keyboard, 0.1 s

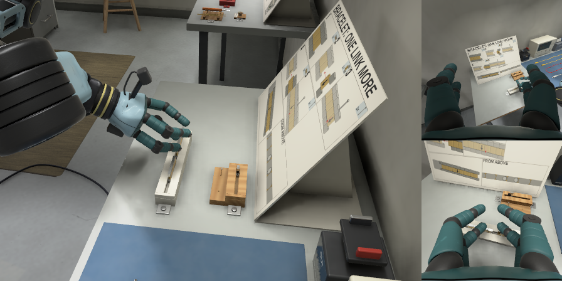R -49 448 617, 85 51 10, 12 -1 -99, 19, tips 19 -18 131, 19 17 131, -19 17 131, -19 -17 131. L -172 134 838, 89 29 -36, -41 15 -90, 112, tips 19 66 131, 19 -66 131, -19 -66 131, -19 66 131. Base. Camera 527, 2 60 80, 100 -3 0

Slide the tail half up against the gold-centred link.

R> s1 q4 x1 thumb 0 1 0
